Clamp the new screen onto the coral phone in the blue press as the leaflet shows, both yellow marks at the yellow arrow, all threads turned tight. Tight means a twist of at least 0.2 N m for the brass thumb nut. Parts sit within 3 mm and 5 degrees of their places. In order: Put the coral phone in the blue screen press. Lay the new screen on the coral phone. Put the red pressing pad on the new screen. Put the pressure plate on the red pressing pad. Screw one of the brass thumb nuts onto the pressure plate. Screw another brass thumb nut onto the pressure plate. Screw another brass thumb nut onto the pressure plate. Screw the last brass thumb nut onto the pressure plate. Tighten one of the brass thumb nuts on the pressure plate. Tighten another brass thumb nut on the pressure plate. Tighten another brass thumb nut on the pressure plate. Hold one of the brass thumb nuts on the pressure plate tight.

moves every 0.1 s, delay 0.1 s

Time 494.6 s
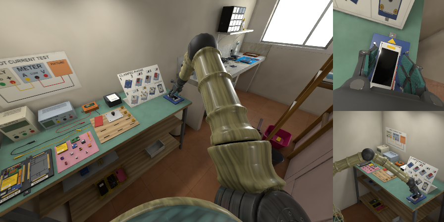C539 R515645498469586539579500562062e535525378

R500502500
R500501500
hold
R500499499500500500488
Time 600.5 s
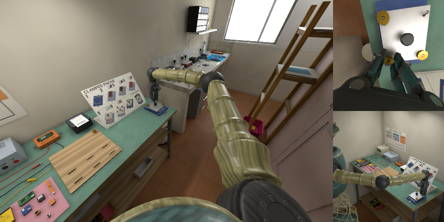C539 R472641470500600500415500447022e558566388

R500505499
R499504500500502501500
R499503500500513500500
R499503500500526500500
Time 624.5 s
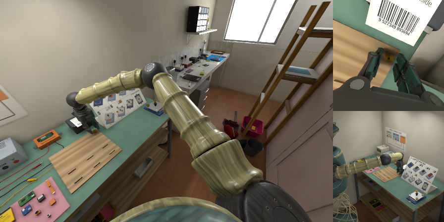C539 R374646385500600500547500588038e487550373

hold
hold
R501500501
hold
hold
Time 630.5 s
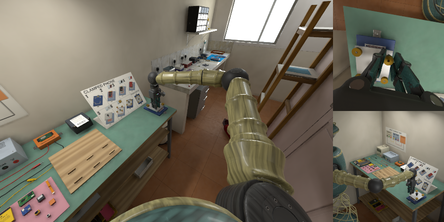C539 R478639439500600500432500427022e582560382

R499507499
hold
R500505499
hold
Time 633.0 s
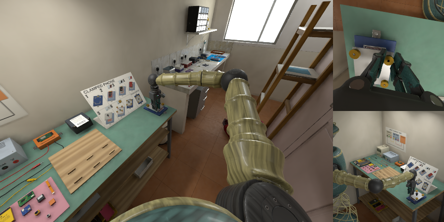C539 R478641439500600500432500427022e581561383

hold
hold
R499499499
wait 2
R499501499
R499503499
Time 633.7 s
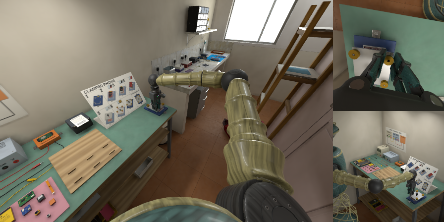C539 R478641439500600500432500427022e582561382

R499505500
R499505500500502500500
R499503499500513500500
R499502499500526500500
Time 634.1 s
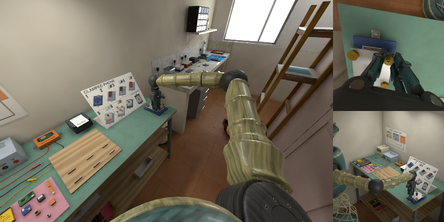C539 R478643439500600500429500430022e582561383

R499503499500538500500
R499503499500547500500
R499503499500550500500e500500500
R499503499500549500500
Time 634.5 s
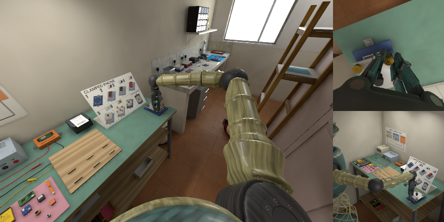C539 R479643439500600500401500483022e581560383

R499503499500549500500
R499503499500550500500
R499503499501550500500
R499503499500549500500
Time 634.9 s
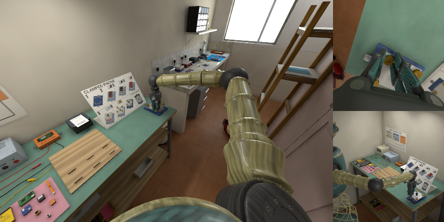C539 R479643439500600500417500555022e581558383

R499503500500550500500
R498503500500550500500e499499500
R498503500500550500500
R499503500500550500500
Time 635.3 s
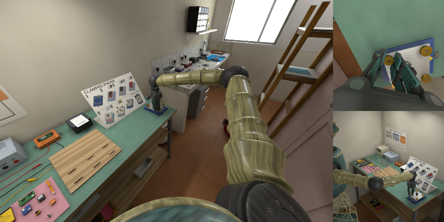C539 R479643439500600500487500599022e580556383

R499503500500550500500
R499503500500550500500
R499503500500550499500
R499503500500549499500e497497500
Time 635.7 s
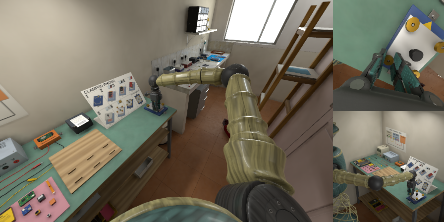C539 R479643439500600500559500580022e579554382

R499503500501549500500
R499503500501550500500
R499503500500551500500
R499503500500550499500
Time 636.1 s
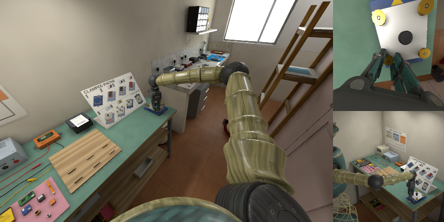C539 R479643439500600500596500527022e578551382

R499503500500549499500e497497500
R499503500500550500500
R499503500500551500500
R499503500500551500500
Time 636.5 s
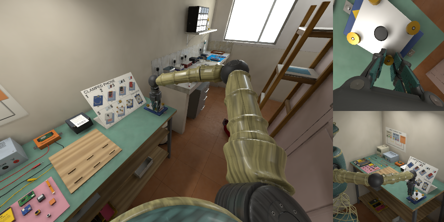C539 R479643439500600500589500454022e577549382

R499503500500552500500
R499503500500552500500
R499503500500552499500
R499503500500544499500e496496500
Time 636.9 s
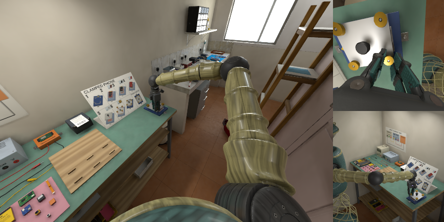C539 R478643439500600500529500404022e575545381

R499503500500535500500
R499503500500520500500
R499503499500507500500
hold
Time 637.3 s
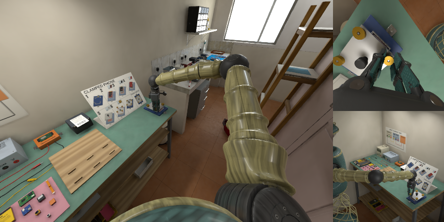C539 R478643440500600500487500401022e575544381

hold
R499500500
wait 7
R499500500500500500510
R499500500500500500509
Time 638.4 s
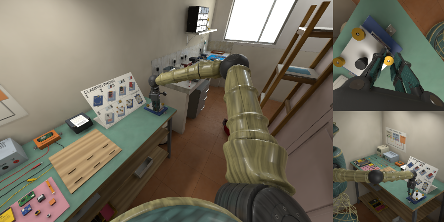C539 R478643439500600500487499401026e575544381

hold
hold
R501499499500498500500
R500501499500487500500
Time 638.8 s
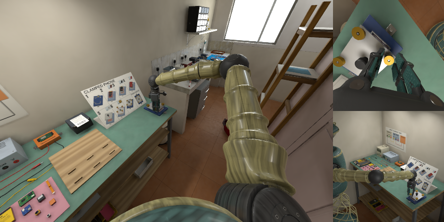C539 R479643439500600499488499401032e575544381

R500502499500473500500
R500502500500462500500
R499500500500455500500
R499500499500451500500
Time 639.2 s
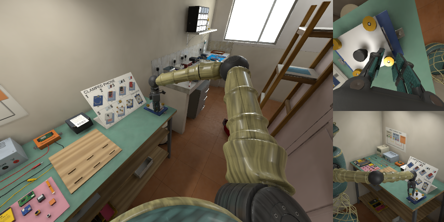C539 R478644439500600499541499409031e576546381

R499500499500450500500
R500499499500451500500
R500499500500451500500e505510501
R500499500500450500500
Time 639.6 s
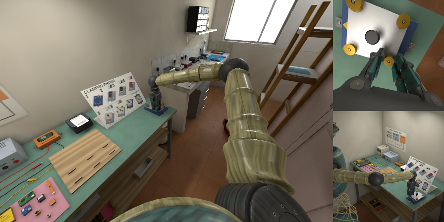C539 R479644439500600500596500471032e577550382

R500500500500450500500
R499499499500450500500
R499499499500450500500
R499499499499451500500
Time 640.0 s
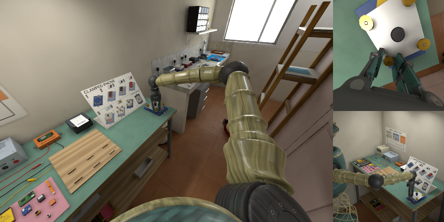C539 R478644439500600500593500538031e578552382

R500500500499451500500
R500500500500450500500
R500499499500450500500e504507500
R500499499500451500500
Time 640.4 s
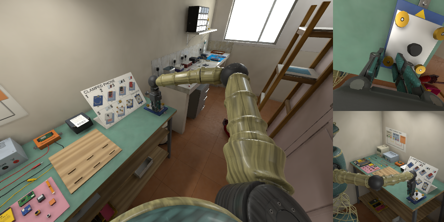C539 R478643439500600500541500591032e579555382

R500500500500451500500
R499499500500450500500
R499499499500451500500
R500499499500451500500e504507500
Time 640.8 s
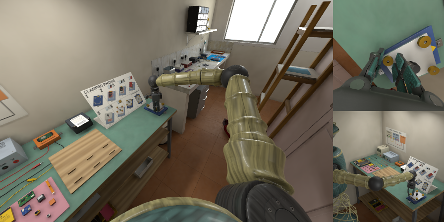C539 R478643439500600501466499594031e580556382

R500499500499451500500
R500500500499451500500
R499500500500451500500
R499499499500450500500
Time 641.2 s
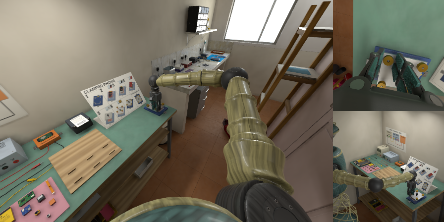C539 R479643439500600500407500537031e581559382

R499499499500450500500
R500500499500451500500
R500500499500451500500e503507500
R500499500500450500500
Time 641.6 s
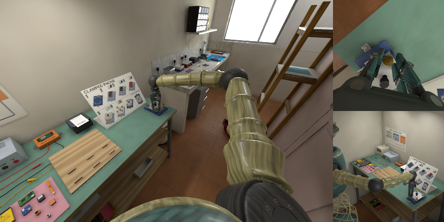C539 R478643439500600500407500462031e582561383

R500499500500456500500
R499499499500464500500
R499499499500477500500
R500499500500491500500
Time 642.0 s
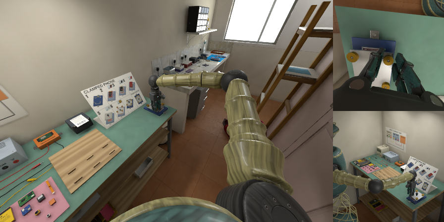C539 R478643439500600500433500426031e582562383

R500500500
R500500499500500500482
hold
hold
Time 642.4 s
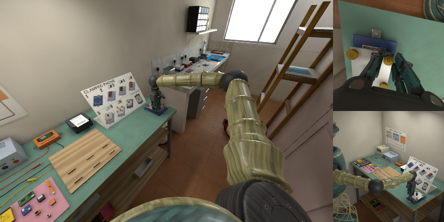C539 R479643439500600500434500425023e582562383

hold
R499499499500501500500
R499499499500510500500
R499499499500523500500
R499499499500536500500
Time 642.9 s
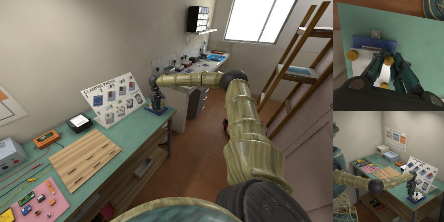C539 R479643439500600500426500433022e582561383

R499499499500545500500
R499499499500549500500e500499500
R499499499500551500500
R499499499500551500500
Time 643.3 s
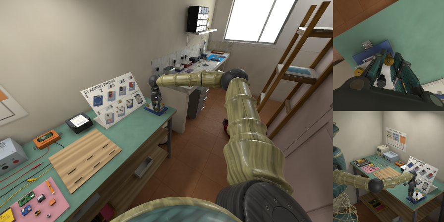C539 R479643439499600500400499496022e582560382

R499499500500551500500
R499499500500551500500
R499499500500550499500
R499499500500550499500e498498500
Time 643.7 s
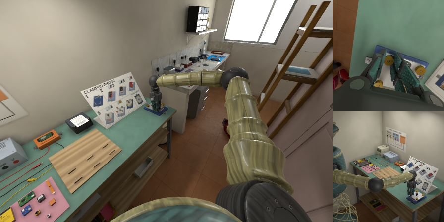C539 R479643439499600500426500567022e581558382

R499499500500551500500
R499499500500551500500
R499499500500551500500
R499499500501551500500
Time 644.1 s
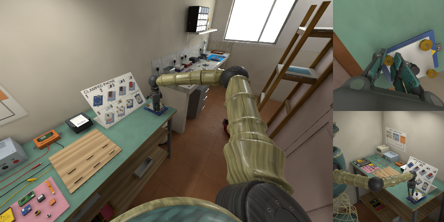C539 R479643439500600500495500600022e580556382

R499499500501550500500
R499499500500551500500
R499499500500551499500e498497500
R499499500501550499500
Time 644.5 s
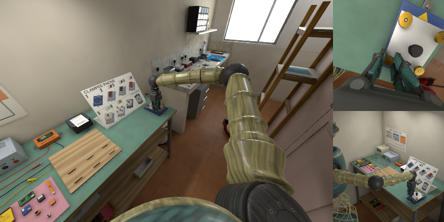C539 R479643439500600499574500567022e579554382

R499499500501550500500
R499500500501551499500
R499500500501551499500
R499500500501551499500
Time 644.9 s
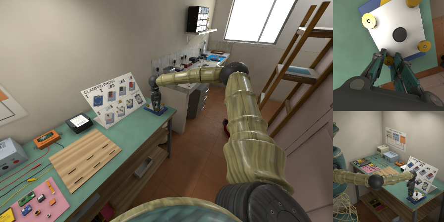C539 R479644439500600500600500506022e578551382

R499500500500550500500
R499500500500551500500e496495500
R499500500500551499500
R499500500500551499500
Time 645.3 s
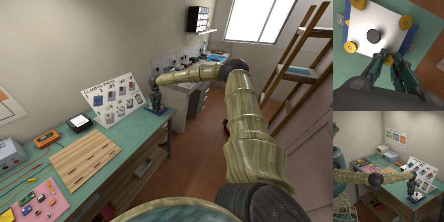C539 R479643439500600500575500434022e577548382

R499500500500551500500
R499500499500551500500e492484498
R499500499500547500500e482468495
R499500499500539499500
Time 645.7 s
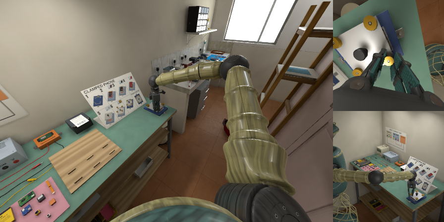C539 R478644439499600500499500400022e572540380

R499500499500528499500
R500500499500513500500
hold
hold
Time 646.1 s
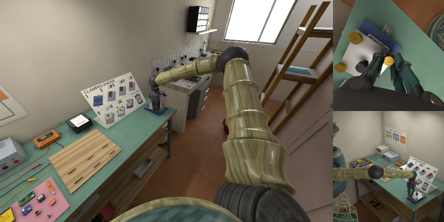C539 R479643439500600500474499403022e570536380

R499500499500500500510
R499500499500500500509
hold
hold
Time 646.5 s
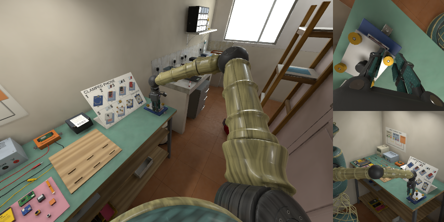C539 R479644439500600499474499403032e570536380

R500499500500494500500
R500499500500481500500
R500500500500468500500
R500500499500457500500
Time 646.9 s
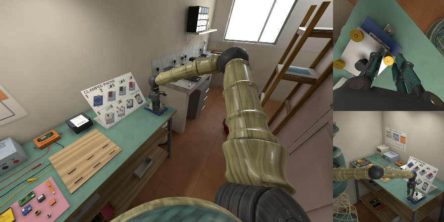C539 R479644439500600500494499400032e571538380

R500499499500451500500
R500499500500450500500
R499500500500450500500
R499500500500450500500
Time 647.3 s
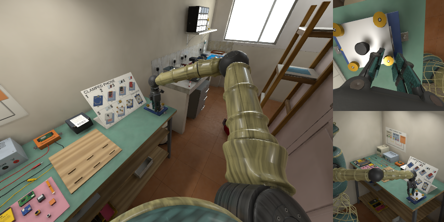C539 R479644439500600500562499422032e573542381

R499499499500449500500
R500499499500450500500
R500499500500450500500
R500500500499450500500
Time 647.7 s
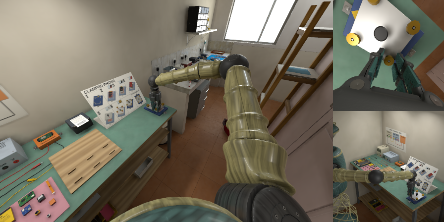C539 R479643439501600500599499488032e575545381

R500500499499450500500
R500500499500449500500
R499499500500450501500
R499500499500450500500
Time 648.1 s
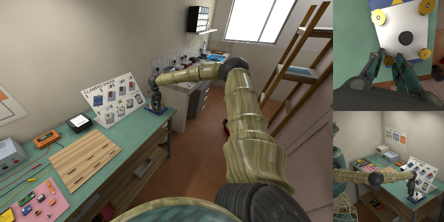C539 R479643439500600500573500569032e577549382

R500500499500450500500e505510501
R500500500500450500500
R500499500500450500500
R499499499500449500500
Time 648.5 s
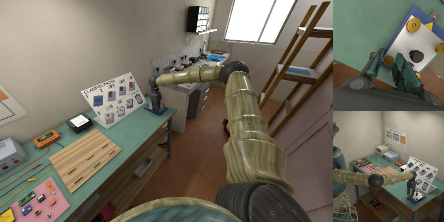C539 R479644439500600500513500599032e579552382

R499499499500450500500
R500500500500450500500
R500500500499450500500
R500499500499450500500
